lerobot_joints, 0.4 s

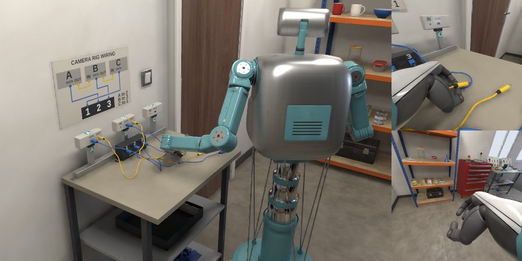R joints 4 22 4 137 -8 -99 86, 430 -369 213, 55 15 -82, 26 -97 0, 10, tips 18 30 107, 17 65 108, 7 44 74. L joints -35 12 55 91 92 -60 -33, 176 501 10, 33 -50 -80, -86 -50 -4, 0, tips 18 -39 106, 20 -49 107, 6 -45 63. Torso joints 389. Base. Camera -1486 537 860, 92 -6 -39, -6 -100 2
{"right_j1.pos": 3.7, "right_j2.pos": 21.9, "right_j3.pos": 4.3, "right_j4.pos": 137.0, "right_j5.pos": -8.0, "right_j6.pos": -98.8, "right_j7.pos": 86.3, "right_grip.pos": 10, "right_thumb_x.pos": 17.7, "right_thumb_y.pos": 29.6, "right_thumb_z.pos": 106.6, "right_index_x.pos": 17.4, "right_index_y.pos": 64.6, "right_index_z.pos": 108.2, "right_middle_x.pos": 6.6, "right_middle_y.pos": 43.9, "right_middle_z.pos": 73.6, "left_j1.pos": -35.3, "left_j2.pos": 12.5, "left_j3.pos": 54.8, "left_j4.pos": 91.2, "left_j5.pos": 91.8, "left_j6.pos": -60.0, "left_j7.pos": -32.5, "left_grip.pos": 0, "left_thumb_x.pos": 17.7, "left_thumb_y.pos": -39.0, "left_thumb_z.pos": 106.3, "left_index_x.pos": 19.7, "left_index_y.pos": -48.9, "left_index_z.pos": 107.3, "left_middle_x.pos": 6.5, "left_middle_y.pos": -44.9, "left_middle_z.pos": 62.6, "t1.pos": 389.2, "forward.pos": 0.0, "left.pos": 0.0, "turn_left.pos": 0.0}

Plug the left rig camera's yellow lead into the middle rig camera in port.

{"right_j1.pos": 3.7, "right_j2.pos": 21.9, "right_j3.pos": 4.3, "right_j4.pos": 136.9, "right_j5.pos": -8.0, "right_j6.pos": -98.7, "right_j7.pos": 86.3, "right_grip.pos": 10, "right_thumb_x.pos": 17.4, "right_thumb_y.pos": 29.2, "right_thumb_z.pos": 106.4, "right_index_x.pos": 17.3, "right_index_y.pos": 64.5, "right_index_z.pos": 108.2, "right_middle_x.pos": 6.6, "right_middle_y.pos": 44.1, "right_middle_z.pos": 73.3, "left_j1.pos": -36.0, "left_j2.pos": 9.5, "left_j3.pos": 55.3, "left_j4.pos": 92.0, "left_j5.pos": 91.5, "left_j6.pos": -58.3, "left_j7.pos": -33.0, "left_grip.pos": 0, "left_thumb_x.pos": 18.2, "left_thumb_y.pos": -45.9, "left_thumb_z.pos": 103.0, "left_index_x.pos": 20.9, "left_index_y.pos": -42.6, "left_index_z.pos": 103.0, "left_middle_x.pos": 6.4, "left_middle_y.pos": -44.9, "left_middle_z.pos": 63.1, "t1.pos": 389.2, "forward.pos": -0.1, "left.pos": -0.1, "turn_left.pos": 0.0}
